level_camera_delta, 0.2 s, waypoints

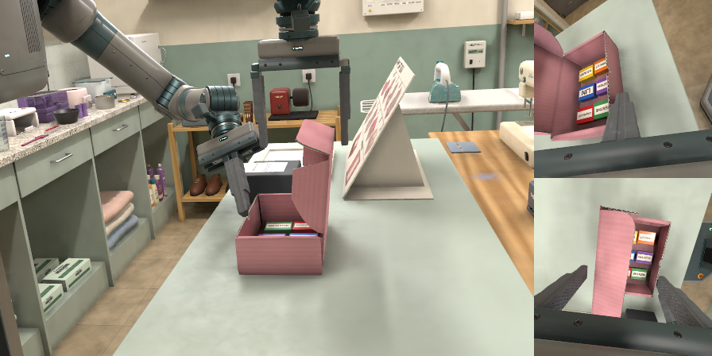R 48 209 911, 0 100 -1, -99 0 15, 126. L -68 355 986, 18 69 -71, -92 38 14, 0. Base. Camera 406, -2 29 96, 100 7 0

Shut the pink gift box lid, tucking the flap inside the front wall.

R486555501500500500500 L501500500 B500500500
